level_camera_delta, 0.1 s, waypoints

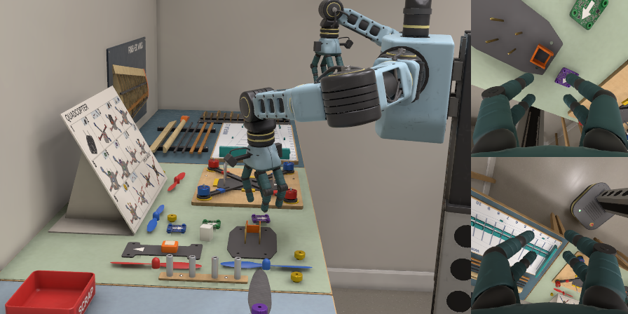R 299 254 1959, 0 100 0, 45 0 -89, 42, tips 19 -29 131, 19 29 131, -19 29 131, -19 -29 131. L 74 441 1300, 9 99 9, -48 -4 88, 45, tips 18 31 131, 19 -30 131, -19 -31 131, -19 30 131. Base. Camera 509, 1 26 97, 100 -2 0

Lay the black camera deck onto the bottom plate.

R500500500t500499501i500500500m500500500r500500500 L481504459490414504501t500501500i500500500m500500500r500500500 B500500500
